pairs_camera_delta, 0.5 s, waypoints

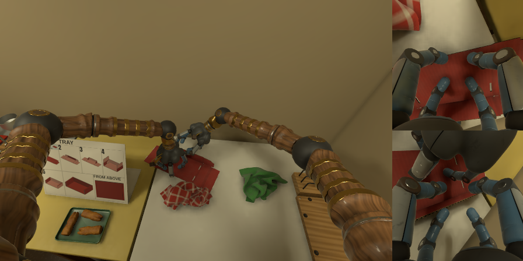R -67 90 1006, -70 57 43, -16 -71 68, 62, tips 0 -41 179, 41 0 179, 0 40 179, -40 1 178. L -128 196 985, -1 71 71, -100 5 -7, 56, tips 0 38 179, 38 0 179, -1 -38 179, -37 -1 179. Base. Camera 866, 0 -69 -72

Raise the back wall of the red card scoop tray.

R: position x=-1 y=+0 z=+1 rotation rx=-0.4 ry=+0.0 rz=+0.1 grip=+1 thumb thumb_x=+0 thumb_y=+0 thumb_z=+0 index index_x=+0 index_y=+0 index_z=+0 middle middle_x=+0 middle_y=+1 middle_z=+0 ring ring_x=+8 ring_y=-6 ring_z=-3 | L: position x=+0 y=+0 z=+1 rotation rx=-0.1 ry=+0.1 rz=+0.0 grip=+8 thumb thumb_x=+0 thumb_y=+0 thumb_z=+0 index index_x=+1 index_y=+0 index_z=+0 middle middle_x=+0 middle_y=-8 middle_z=+4 ring ring_x=-12 ring_y=+1 ring_z=+4 | base forward=+0 left=+0 turn_left=+0.0
